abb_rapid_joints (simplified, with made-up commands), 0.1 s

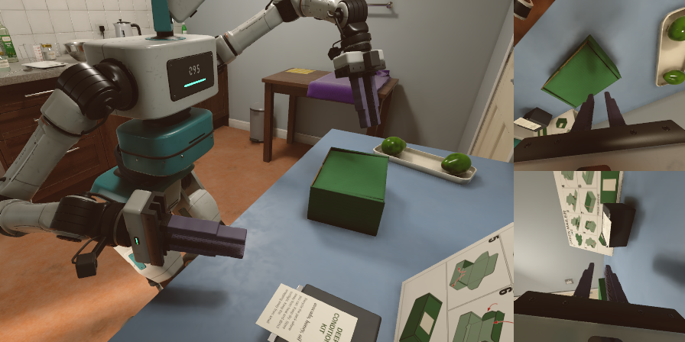R joints -35 31 37 132 -94 33 -118, 445 -355 113, 94 31 -12, -17 14 -98, 26. L joints 128 24 -121 82 -60 59 15, 593 82 196, 35 -24 -90, 55 84 -1, 26. Torso joints 258. Base. Camera 611 -674 438, -34 81 -48, 92 39 1
T_ROB_R: MoveAbsJ [-34.8,30.7,36.9,132.3,-93.8,32.7,-117.6], v10, fine, tool0;
T_ROB_R: g_MoveTo 25.7;
T_ROB_L: MoveAbsJ [128.0,23.9,-121.1,82.2,-60.0,58.7,15.4], v10, fine, tool0;
T_ROB_L: g_MoveTo 26.1;
Set_torso [258.4];
Set_base [0.0,0.0,0.0];

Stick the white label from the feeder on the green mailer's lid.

T_ROB_R: MoveAbsJ [-33.3,25.7,35.5,126.3,-92.3,26.4,-134.3], v400, fine, tool0;
T_ROB_R: g_MoveTo 26.2;
T_ROB_L: MoveAbsJ [127.9,23.8,-121.0,82.0,-60.0,58.9,15.1], v10, fine, tool0;
